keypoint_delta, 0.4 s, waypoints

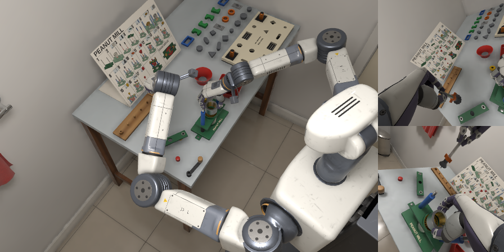R 66 1143 806, 0 100 0, -99 0 14, 46, tips 15 15 124, 24 76 126, 7 77 126, -10 43 56, -22 42 51. L -120 995 749, 0 100 0, 44 0 -90, 0, tips 15 -37 124, 16 -55 125, 7 -45 63, -10 -43 56, -22 -42 51. Base. Camera 1268, -2 85 53, 100 2 0

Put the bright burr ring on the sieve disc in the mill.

R500513499485499503515499499t501513498i499493499m500493498r500500500l501499501 L500499499t502487495i502513495m500500500r500500500l500500500 B500500500
